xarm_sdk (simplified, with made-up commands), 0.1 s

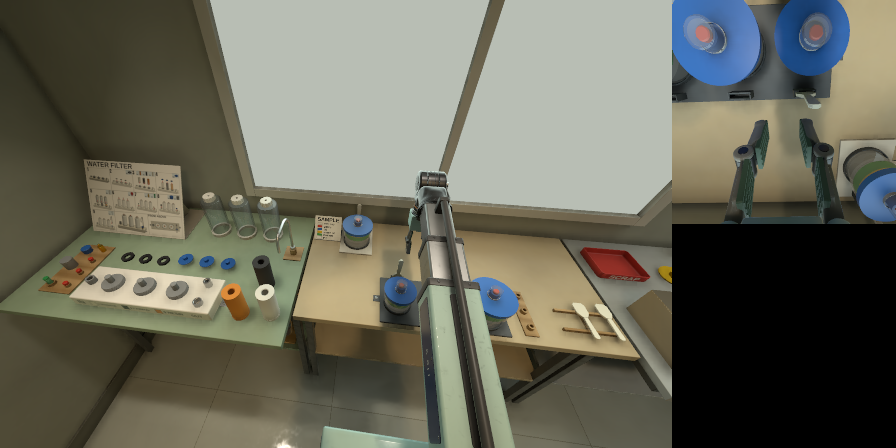R 640 0 167, -16 -1 -99, 0 100 -1, 34. Base. Camera 37 181 801, 73 9 -67, 13 -99 0
arm.set_servo_cartesian([640.0, -0.3, 167.2, -179.6, -9.1, -179.8])
arm.set_gripper_position(298)
base.move(0.0, 0.0, 0.0)

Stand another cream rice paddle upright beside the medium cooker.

arm.set_servo_cartesian([621.2, -68.3, 171.2, -179.4, -2.5, -179.8])
arm.set_gripper_position(325)
base.move(0.0, -0.2, 0.0)
